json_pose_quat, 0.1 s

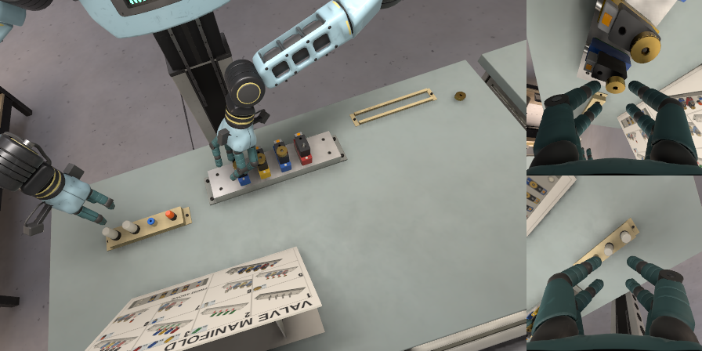R 413 -300 170, 0 0 -100, -61 -79 0, 33, tips 18 -24 131, 19 25 131, -19 25 131, -19 -24 131. L 391 12 123, 20 -38 -91, 89 46 0, 36, tips 19 26 131, 19 -26 131, -19 -26 131, -19 25 131. Base. Camera 765 67 763, -45 1 -89, 29 95 -14
{"right": {"position": [0.413, -0.300, 0.170], "rotation": [0.000, 0.946, -0.323, -0.001], "gripper": 0.033, "thumb": [0.018, -0.024, 0.131], "index": [0.019, 0.025, 0.131], "middle": [-0.019, 0.025, 0.131], "ring": [-0.019, -0.024, 0.131]}, "left": {"position": [0.391, 0.012, 0.123], "rotation": [0.186, 0.509, 0.833, -0.112], "gripper": 0.036, "thumb": [0.019, 0.026, 0.131], "index": [0.019, -0.026, 0.131], "middle": [-0.019, -0.026, 0.131], "ring": [-0.019, 0.025, 0.131]}, "base": [0.000, 0.000, 0.000]}

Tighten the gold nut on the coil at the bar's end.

{"right": {"index": [0.019, 0.024, 0.131]}, "left": {"position": [0.398, 0.016, 0.123], "rotation": [0.219, 0.247, 0.942, -0.056], "ring": [-0.019, 0.026, 0.131]}}
